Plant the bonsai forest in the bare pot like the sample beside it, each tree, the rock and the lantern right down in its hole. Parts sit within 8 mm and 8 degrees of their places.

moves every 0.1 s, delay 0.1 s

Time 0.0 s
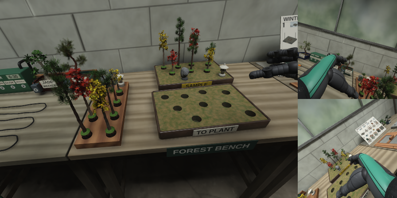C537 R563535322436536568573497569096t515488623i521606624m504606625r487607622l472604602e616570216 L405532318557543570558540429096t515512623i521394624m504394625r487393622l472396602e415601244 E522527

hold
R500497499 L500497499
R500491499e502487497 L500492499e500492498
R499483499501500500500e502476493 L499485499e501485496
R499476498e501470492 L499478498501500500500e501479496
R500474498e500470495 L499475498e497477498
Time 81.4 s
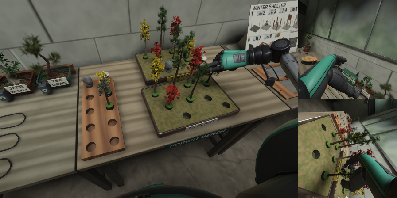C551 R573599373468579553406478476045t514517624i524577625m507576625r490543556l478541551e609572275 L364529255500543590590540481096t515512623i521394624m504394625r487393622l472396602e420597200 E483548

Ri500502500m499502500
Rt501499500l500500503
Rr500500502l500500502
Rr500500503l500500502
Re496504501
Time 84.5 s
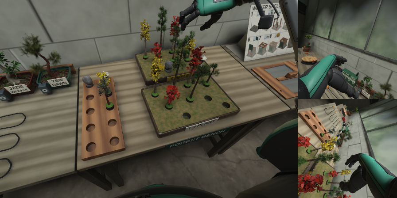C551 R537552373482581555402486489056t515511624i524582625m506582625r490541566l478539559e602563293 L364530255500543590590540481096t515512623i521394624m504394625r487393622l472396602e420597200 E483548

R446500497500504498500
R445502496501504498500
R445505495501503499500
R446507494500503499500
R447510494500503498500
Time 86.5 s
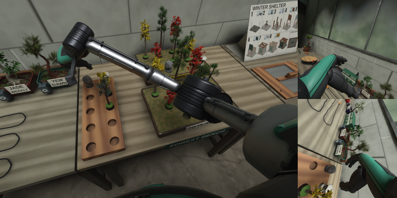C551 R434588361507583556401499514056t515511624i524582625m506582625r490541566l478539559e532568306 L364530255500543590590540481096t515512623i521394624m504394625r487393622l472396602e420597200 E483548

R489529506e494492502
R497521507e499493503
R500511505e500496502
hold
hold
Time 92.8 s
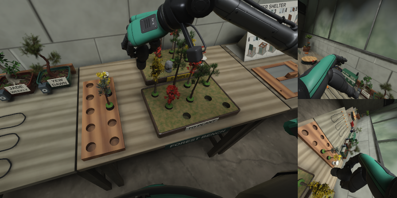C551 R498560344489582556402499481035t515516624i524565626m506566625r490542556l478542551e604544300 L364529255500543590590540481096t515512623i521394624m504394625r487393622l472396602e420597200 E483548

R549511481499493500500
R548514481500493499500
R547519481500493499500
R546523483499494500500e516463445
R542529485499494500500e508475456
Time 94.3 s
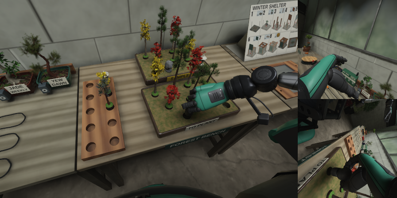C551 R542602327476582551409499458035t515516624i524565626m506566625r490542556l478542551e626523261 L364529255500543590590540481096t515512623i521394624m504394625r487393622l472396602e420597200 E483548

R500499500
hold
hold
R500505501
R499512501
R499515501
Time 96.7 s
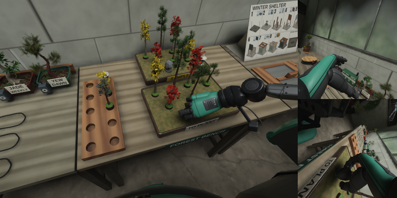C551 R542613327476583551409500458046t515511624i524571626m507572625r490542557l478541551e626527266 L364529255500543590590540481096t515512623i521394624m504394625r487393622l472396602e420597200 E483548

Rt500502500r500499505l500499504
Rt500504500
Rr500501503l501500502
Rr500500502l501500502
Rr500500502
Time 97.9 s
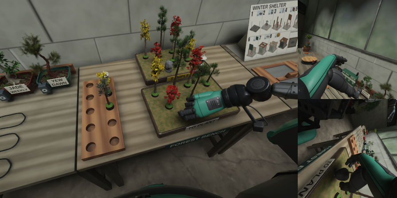C551 R543609324476583551409500458056t515511624i524582625m507583625r490540566l479539560e626525263 L364529255500543590590540481096t515512623i521394624m504394625r487393622l472396602e420597200 E483548

R502474490
R496472496
R487470504
R477468511
R468469514
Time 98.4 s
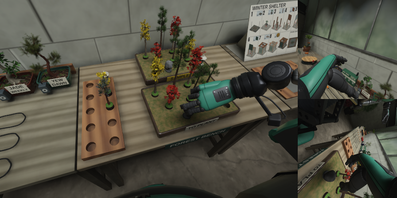C551 R541593322476582551409500458056t515511624i524582625m507583625r490540566l479539560e627518256 L364529255500543590590540481096t515512623i521394624m504394625r487393622l472396602e420597200 E483548

R462471515499501500500
R459474515499502500500
R458477515500502500500
R456479515500502500500
R455482514500502501500
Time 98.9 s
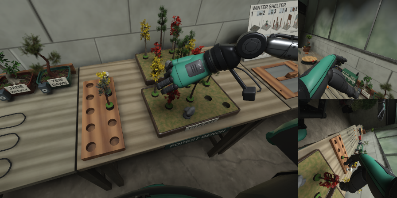C551 R520579330478583551409500459056t515511624i524582625m507583625r490540566l479539560e624528273 L364529255500543590590540481096t515512623i521394624m504394625r487393622l472396602e420597200 E483548

R454485513500502501500
R452487512500502500500e465530545
R451489511499502500500e459523543
R451492510499502500500e456518539
R451496510500502500500
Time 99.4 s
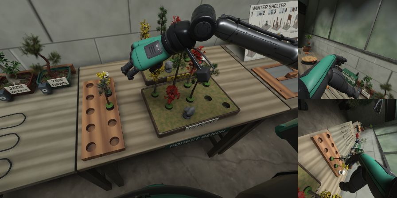C551 R494572337479584550407500463056t515511624i524582625m507583625r490540566l479539560e606547297 L364530255500543590590540481096t515512623i521394624m504394625r487393622l472396602e420597200 E483548

R451499510500502500500
R451503510500503500500
R452509510
R457516512500502500500
R464522514499502500500
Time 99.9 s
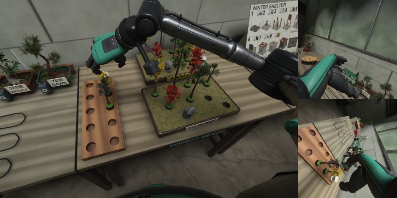C551 R468573342482584551406501467056t515511624i524582625m507583625r490540566l479539560e580553312 L364529255500543590590540481096t515512623i521394624m504394625r487393622l472396602e420597200 E483548

R476528515
R487530515500501501500
R495526513
R498519510
R500510505
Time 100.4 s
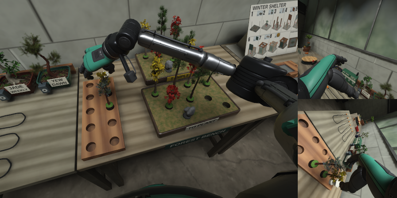C551 R458586350484585550405500469056t515511624i524582625m507583625r490540566l479539560e568558314 L364529254500543590590540481096t515512623i521394624m504394625r487393622l472396602e420597200 E483548

hold
hold
R500500500
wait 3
Re497508497
Re493519492
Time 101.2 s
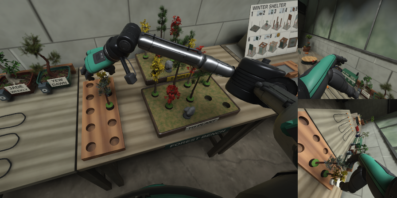C551 R458588351483585551405500469056t515511624i524582625m507583625r490540566l479539560e568559314 L364529255500543590590540481096t515512623i521394624m504394625r487393622l472396602e420597200 E483548

Re490525489
Re488526487
R501501500e486526486
Re489519489
hold
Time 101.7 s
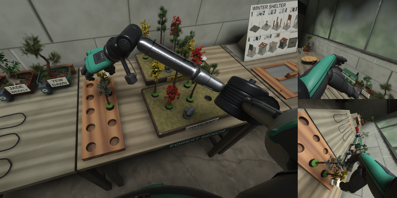C551 R458588351483585550405499469056t515511624i524582625m507583625r490540566l479539560e562572308 L364530255500543590590540481096t515512623i521394624m504394625r487393622l472396602e420597200 E483548

hold
R500501501
R498507504
R496513508500500499500
R495518511
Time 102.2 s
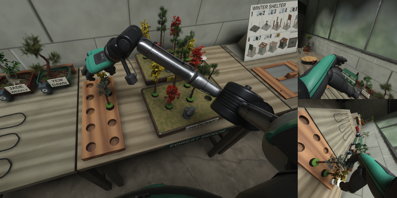C551 R457590352483585551405500469056t515511624i524582625m507583625r490540566l479539560e561574306 L364529255500543590590540481096t515512623i521394624m504394625r487393622l472396602e420597200 E483548

R495520513t500502500i500498500m500498500
R496518511t500505500
R498514508t500502500
R499507504501500500500
R500502501
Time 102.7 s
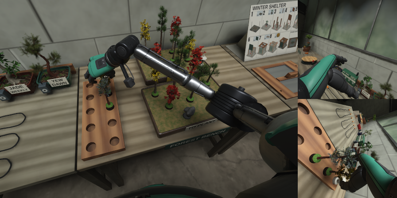C551 R455599358484585551405501469051t515514624i524580625m507581625r490540566l479539560e558575306 L364530255500543590590540481096t515512623i521394624m504394625r487393622l472396602e420597200 E483548

hold
Rt500502500i500497500m500497500
Rt500505500i500495500m500495500
Rm500495500
Rt500499500i500500501m500495500
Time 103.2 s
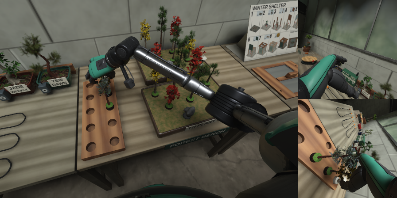C551 R455599358484584551405501469047t515515624i524578625m507577625r490540566l479539560e558575306 L364530255500543590590540481096t515512623i521394624m504394625r487393622l472396602e420597200 E483548

Rm500495500
Rt500499500m500495500
Rt500504500i499498500m500499500
Rt500510499i499496499m500499499r500501498l500500498
Rt501514498i499494498m500497498r500500497l501500497
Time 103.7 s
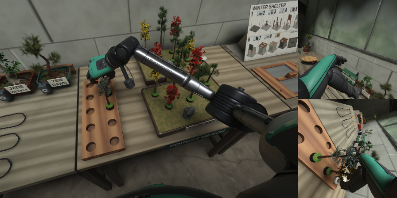C551 R455599358484584551405501469046t515515624i524577626m507573626r490540566l479539560e558575306 L364530255500543590590540481096t515512623i521394624m504394625r487393622l472396602e420597200 E483548

Ri500495499m500495498r500500497
Ri500493499m500494498r500500497l501501497
Rt500511499r500500497
Rr500500497l501501498
Rm499494499r500500497l500500498
hold
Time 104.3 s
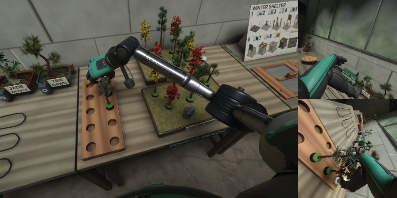C551 R455599358484584551405501469043t515517624i524576625m507573625r490540561l479540555e558575306 L364530255500543590590540481096t515512623i521394624m504394625r487393622l472396602e420597200 E483548

R500498500t501512498r500501497l500500498
R500492500
R500484500
R500478500r500501499l500501499
R501474499
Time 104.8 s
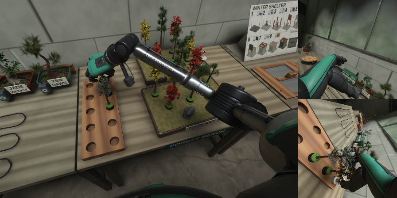C551 R455596358484584551405501469043t515517624i524576625m506573625r490541557l479540552e557574306 L364530255500543590590540481096t515512623i521394624m504394625r487393622l472396602e420597200 E483548

R504466498
R508459497r499501499l500501499
R514455496
R518453495
R522453494
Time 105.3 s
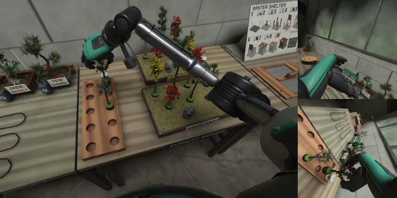C551 R459577357484584551405501469043t515517624i524576625m506573625r490542556l478542551e559568310 L364530255500543590590540481096t515512623i521394624m504394625r487393622l472396602e420597200 E483548

R525454494
R528456494
R531458494499499500500
R534461495
R536462496
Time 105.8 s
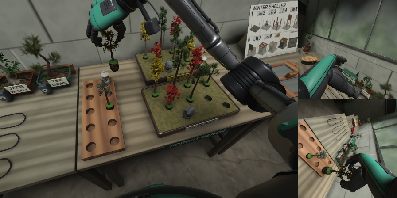C551 R473553353484584551405501468043t515517624i524576625m506573625r490542556l478542551e566559314 L364530255500543590590540481096t515512623i521394624m504394625r487393622l472396602e420597200 E483548

R538465496500500500500
R540467495500499500500
R543470496
R545472497
R547476497
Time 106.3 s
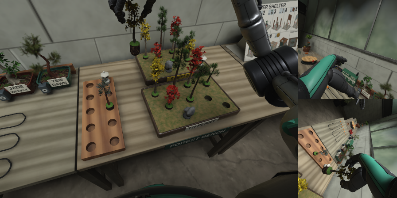C551 R494534351483584551405500467043t515517624i524576625m506573625r490542556l478542551e577552314 L364530255500543590590540481096t515512623i521394624m504394625r487393622l472396602e420597200 E483548

R549480497500499500500
R550485498
R551489499499499500500
R552495500
R553501500e534498477
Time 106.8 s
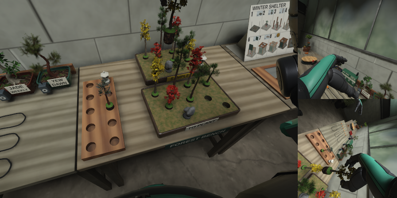C551 R520524349481584551406500466043t515517624i524576625m506573625r490542556l478542551e591549308 L364530255500543590590540481096t515512623i521394624m504394625r487393622l472396602e420597200 E483548

R552507500500499499500e539496470
R551513501
R547521501
R544528501499499500500
R539534502
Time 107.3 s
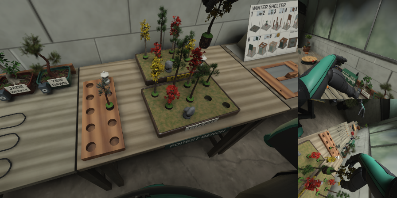C551 R547530350481584551406500465043t515517624i524576625m506573625r490542556l478542551e609550293 L364529255500543590590540481096t515512623i521394624m504394625r487393622l472396602e420597200 E483548

R534540502e507525475
R529544502500500499500e504525475
R524547502e499527477
R519549501499500499500
R515552501
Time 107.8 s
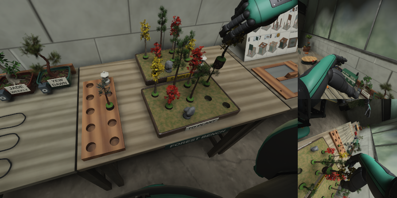C551 R565551351480584550407499464043t515517624i524576625m506573625r490542556l478542551e612564279 L364530255500543590590540481096t515512623i521394624m504394625r487393622l472396602e420597200 E483548

R510552501
R507551500
R504546499
R502540499
R501531500
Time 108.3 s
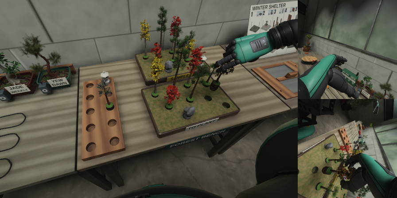C551 R570579351480584550407499464043t515517624i524576625m506573625r490542556l478542551e607578268 L364530255500543590590540481096t515512623i521394624m504394625r487393622l472396602e420597200 E483548

R500522500
R500511500
hold
hold
hold
